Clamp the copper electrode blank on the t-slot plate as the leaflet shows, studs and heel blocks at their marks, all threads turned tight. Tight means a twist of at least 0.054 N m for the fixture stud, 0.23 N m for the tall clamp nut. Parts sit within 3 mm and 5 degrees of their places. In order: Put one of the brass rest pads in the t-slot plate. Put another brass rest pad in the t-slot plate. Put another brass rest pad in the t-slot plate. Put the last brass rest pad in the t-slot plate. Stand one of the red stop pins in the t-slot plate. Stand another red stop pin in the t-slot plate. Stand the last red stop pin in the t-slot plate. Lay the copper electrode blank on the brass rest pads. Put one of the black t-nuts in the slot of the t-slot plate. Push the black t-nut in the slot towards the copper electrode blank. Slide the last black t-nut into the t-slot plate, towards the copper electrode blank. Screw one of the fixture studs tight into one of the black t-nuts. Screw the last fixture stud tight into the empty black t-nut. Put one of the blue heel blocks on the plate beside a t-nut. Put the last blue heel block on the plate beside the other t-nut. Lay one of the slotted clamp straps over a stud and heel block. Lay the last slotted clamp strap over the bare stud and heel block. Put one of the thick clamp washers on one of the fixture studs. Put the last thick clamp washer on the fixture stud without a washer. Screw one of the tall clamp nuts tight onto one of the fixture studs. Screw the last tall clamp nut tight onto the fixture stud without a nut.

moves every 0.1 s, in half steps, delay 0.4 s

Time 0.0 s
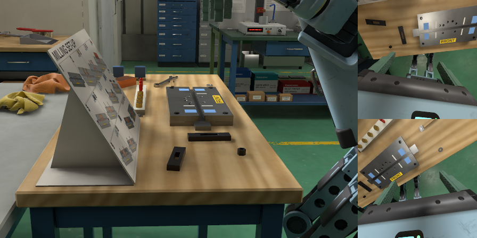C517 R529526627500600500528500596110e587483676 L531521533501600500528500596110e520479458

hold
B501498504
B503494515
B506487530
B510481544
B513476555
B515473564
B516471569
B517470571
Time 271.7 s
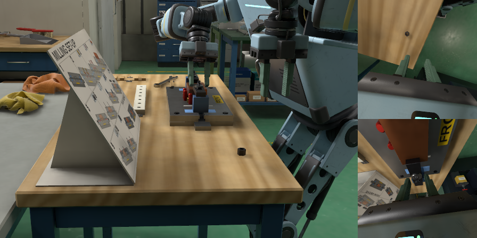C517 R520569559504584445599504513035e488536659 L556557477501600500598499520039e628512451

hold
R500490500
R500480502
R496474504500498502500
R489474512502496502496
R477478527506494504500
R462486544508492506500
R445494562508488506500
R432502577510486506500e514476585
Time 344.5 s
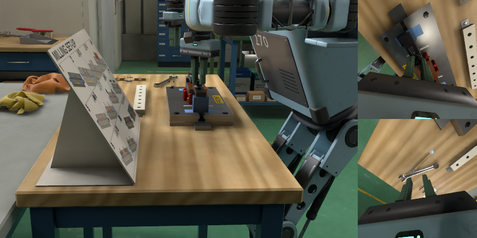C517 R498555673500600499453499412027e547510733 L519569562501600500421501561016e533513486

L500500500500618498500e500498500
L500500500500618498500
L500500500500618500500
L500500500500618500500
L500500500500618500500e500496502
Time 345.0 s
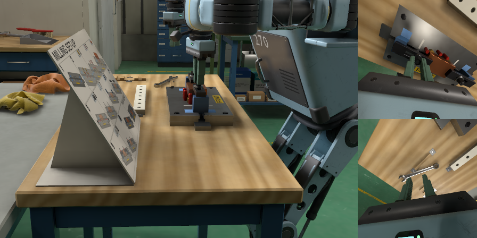C517 R498555673500600499453499412027e547510733 L519569562501600500478500598016e533513486

L500500500500618500500
L500500500498618500500
L500500500498618500500e498496502
L500500500498618500500
L500500500500618500500
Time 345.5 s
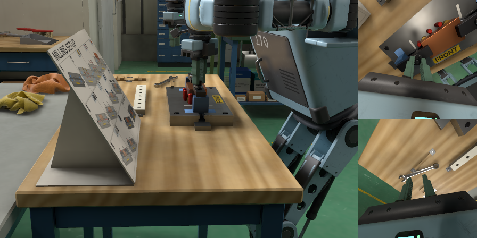C517 R498555673500600499453499412027e547510733 L519569562501600501578499563016e533512486

L500500500500618498500
L500500500500618500500e500496500
L498500500500620500500
L498500500500618500500
L500500500500606500500
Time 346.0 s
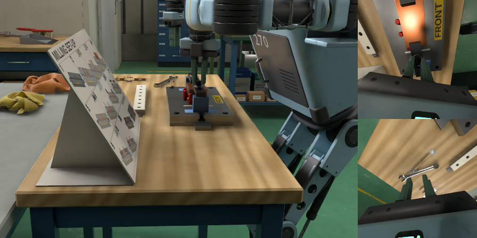C517 R498555673500600499453499412027e547510733 L519569562501600500595499469016e533512486

L500500500500594500500e500494500
L498500500500582500500
L498500500500570500500
L498500500500562500500
L500500500500556500500
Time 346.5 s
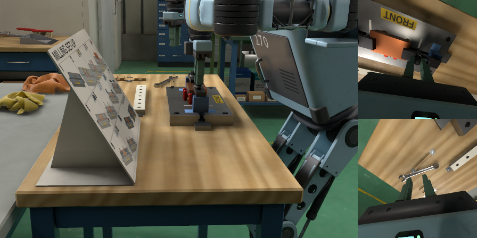C517 R499555673500600499453499412027e547510733 L519569562501600500507500400016e533513486

L500500500500550500500
L498500500500544500500
L498500500500536500500
L498500500500528500500
L500500500500518500500
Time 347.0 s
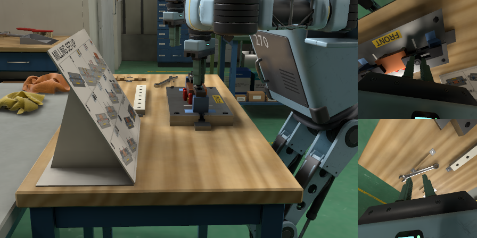C517 R499555673500600499453499412027e547510733 L519569562501600500446501416016e533512486

hold
hold
L498500500500502500511
hold
L500500500500500500500
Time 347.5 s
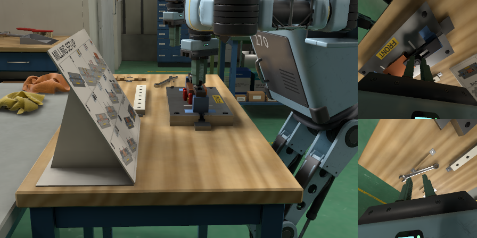C517 R499555673500600499453499412027e547510733 L519569562501600500425501434016e533513486

hold
L500498500
L500488500e500486500
L500478500
L504472492500494500500
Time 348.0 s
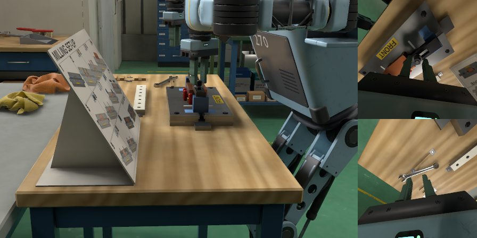C517 R498555673500600499453499412027e547510733 L519569562501600500424501435027e533513486

L509472480500488500500
L520474459500480500500
L529476433500472500500
L540476408500464500500
L549478392500460500500e596486406
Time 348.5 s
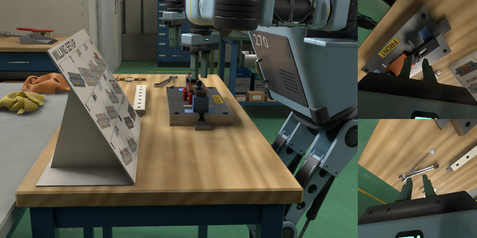C517 R498555673500600499453499412027e547510733 L519565562501600500425501434027e534510485

L551480384500458498500e614488407
L551484382500456498500e630496414
L553486380498452500500e641500426
L553488380498452500500
L553492382500452498500
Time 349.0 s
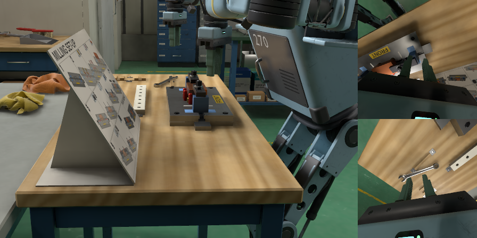C517 R498555673500600499453499412027e547510733 L528559542500600501446501416027e550506467

L553494380500452498500
L553496380498454498500
L551500384498458498500
L544504402500462500500
L536508420498464500500
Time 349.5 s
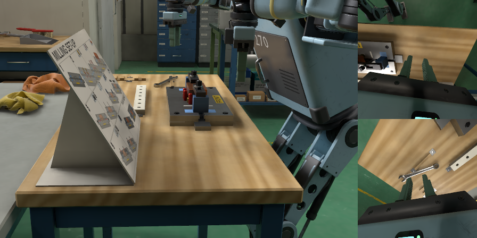C517 R498555673500600499453499412027e547510733 L543555506501600501492501400027e589507449

L522510447498470500500
L511512470498478500500
L505508486498488498500
hold
L500500500500500500500
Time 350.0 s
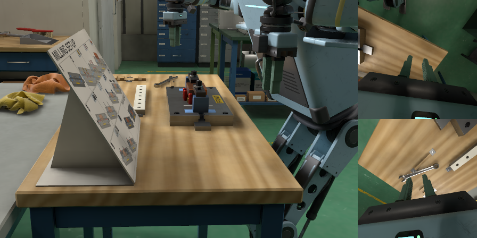C517 R499555673500600499453499412027e547510733 L555555480501600501530500405027e624511450

hold
hold
hold
hold
hold
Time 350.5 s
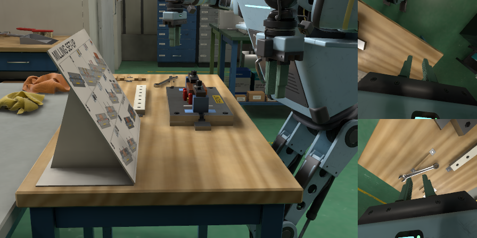C517 R498555673500600499453499412027e547510733 L556557477501600500537500407027e627512451

hold
hold
hold
hold
hold
